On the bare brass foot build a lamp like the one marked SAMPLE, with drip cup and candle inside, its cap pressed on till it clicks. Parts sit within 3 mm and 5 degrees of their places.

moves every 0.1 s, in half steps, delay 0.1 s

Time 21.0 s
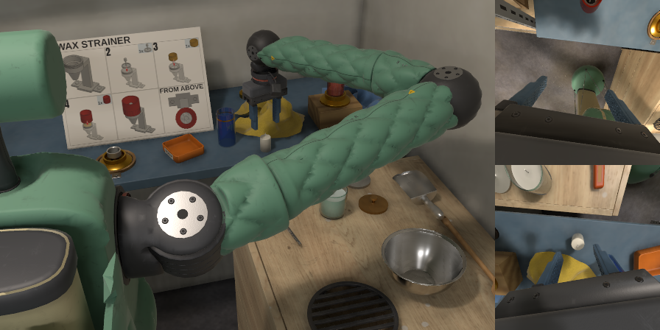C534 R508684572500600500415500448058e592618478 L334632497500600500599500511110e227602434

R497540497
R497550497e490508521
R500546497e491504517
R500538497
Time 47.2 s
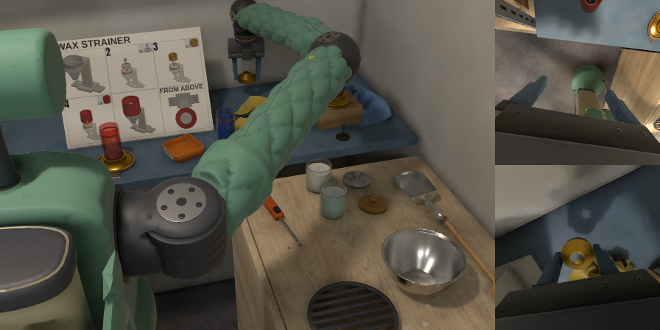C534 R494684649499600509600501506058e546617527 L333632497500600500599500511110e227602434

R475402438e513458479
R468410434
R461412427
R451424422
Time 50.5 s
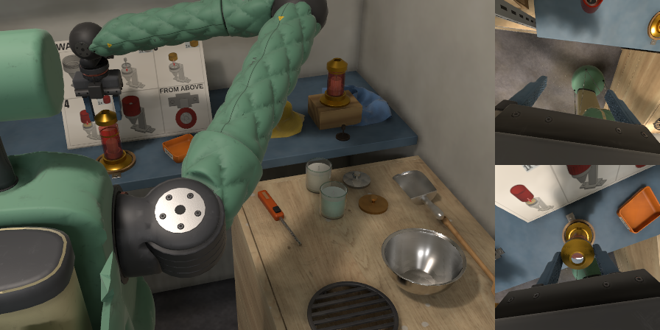C534 R405670560499600509600500506058e527593530 L333632497500600500599500511110e227601434

hold
hold
R503512497
R504524499
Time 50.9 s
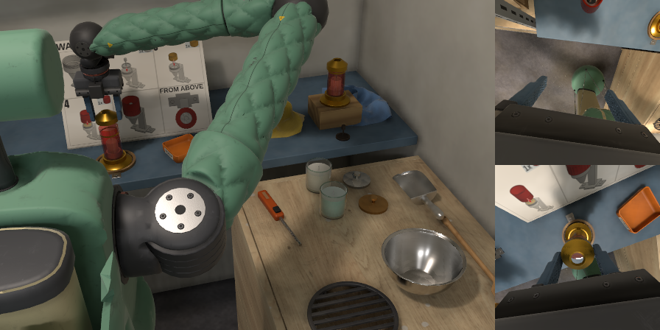C534 R405670560499600509600500506058e528593530 L333632497500600500599500511110e227601434

R503528500e490514510
R501520499
R503520497
R503522497
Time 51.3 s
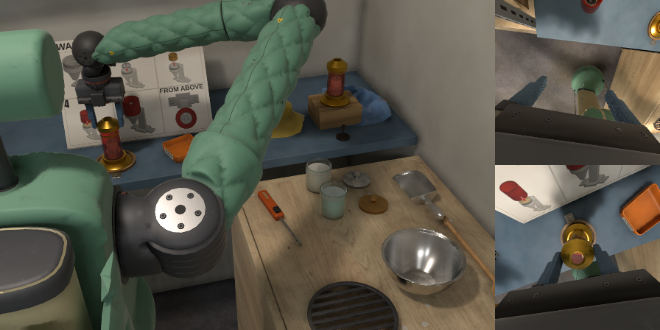C534 R405676561499600509600500506058e527594531 L333632497500600500599500511110e227602434

R503522497
R504526499
hold
R504516499499500499490
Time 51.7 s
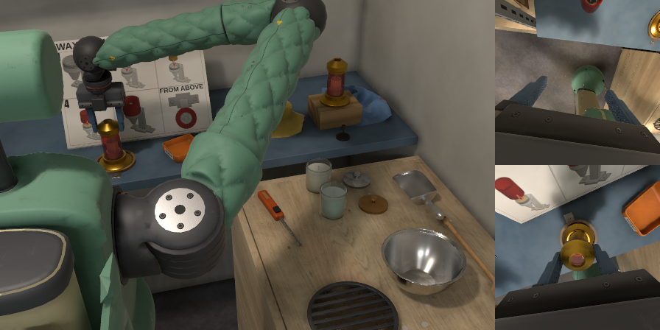C534 R405678560499600509600501506058e527596532 L333632497500600500599500511110e228601434

R504514499500500497490
R504512499501500499490
R504510499
hold
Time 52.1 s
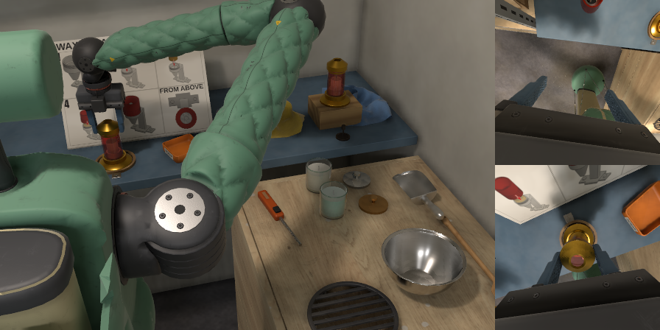C534 R405679560499600509600500505057e527596532 L333632497500600500599500511110e228601434

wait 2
R504502499
R504494499
R504490499
R503486497500500500500
hold
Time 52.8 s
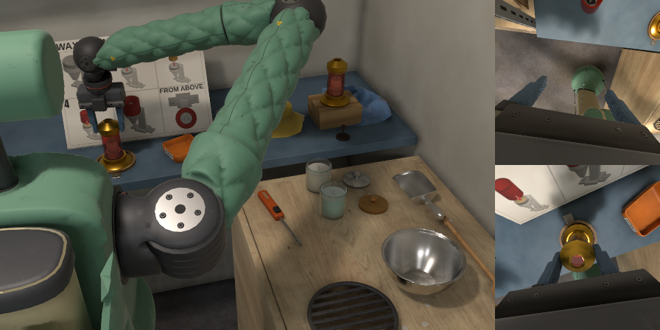C534 R405678561499600509600500505057e527596532 L333632497500600500599500511110e228602434

R503492497
hold
hold
R503500497
R503502497
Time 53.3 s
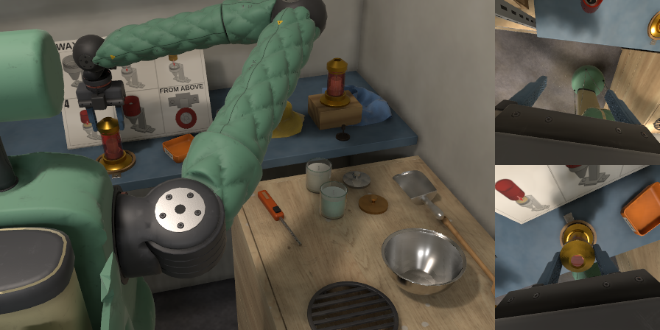C534 R405677561499600509600500505057e527596531 L333632497500600500599500511110e228601434

R503504497
R501504499500500500530
R501502499
hold
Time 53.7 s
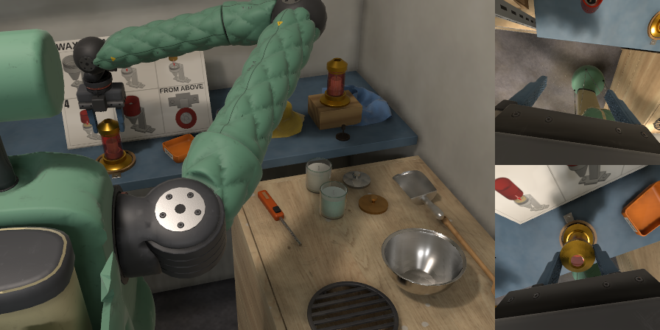C534 R405679561499600509600500505057e527597532 L333632497500600500599500511110e228601434

R503498497
hold
hold
R501494499
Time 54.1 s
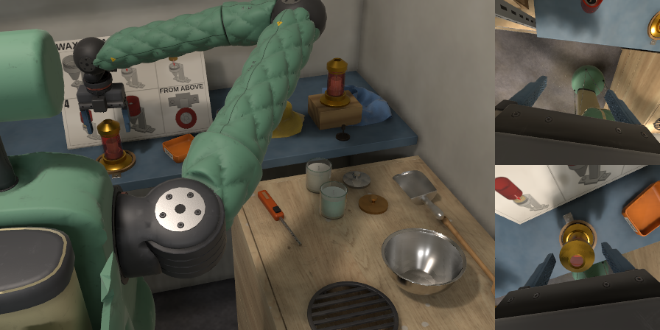C534 R405679561499600509600500505087e527597532 L333632497500600500599500511110e227602434

R501478499
R502456496e493482496
R503428486e499466487
R504408475e503462483
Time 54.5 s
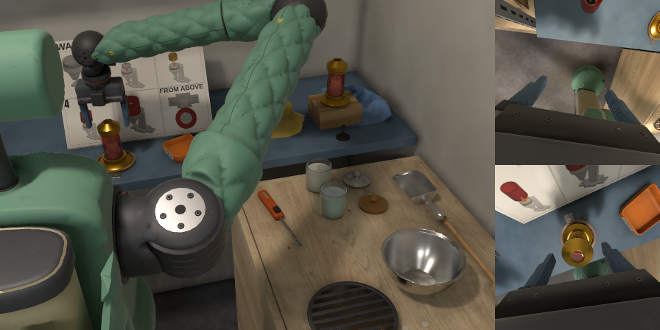C534 R405673560499600509600500505087e527594531 L333632497500600500599500511110e227602434

R505410462e503464483
R505426456e502470484
R505452465
R504470475
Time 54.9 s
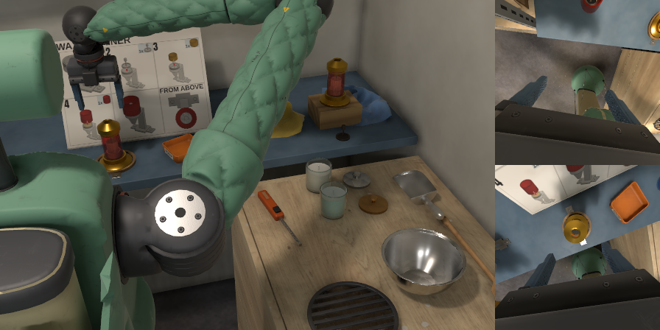C534 R406656553499600509600500505087e529585526 L333632497500600500599500511110e227601434

hold
R503494494
hold
hold
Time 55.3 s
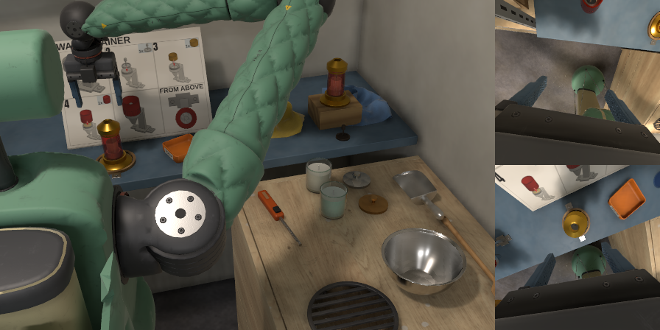C534 R406654551499600509600500505087e530584525 L333632497500600500599500511110e228601434

hold
hold
R501498499
hold
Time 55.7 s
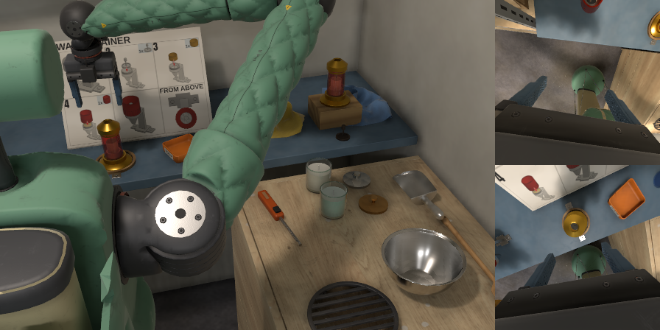C534 R406654550499600509600500505087e530584525 L333632497500600500599500511110e227601434

hold
hold
hold
hold
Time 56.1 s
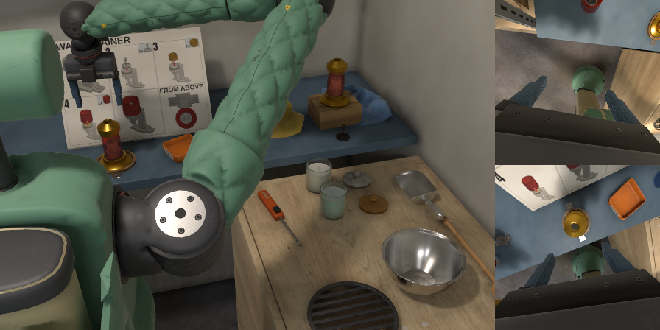C534 R406654551499600509600500505087e530584525 L333632497500600500599500511110e227601434

hold
hold
hold
hold
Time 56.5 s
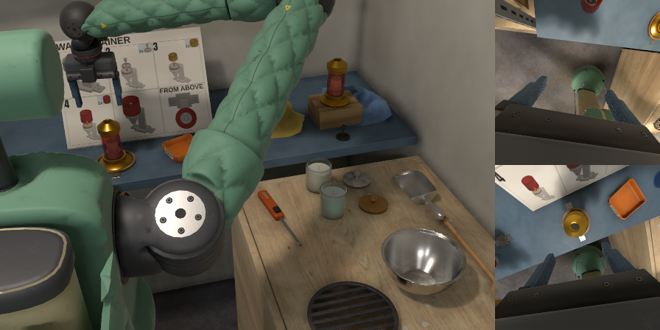C534 R406654551499600509600500505087e530584525 L333632497500600500599500511110e227601434

done
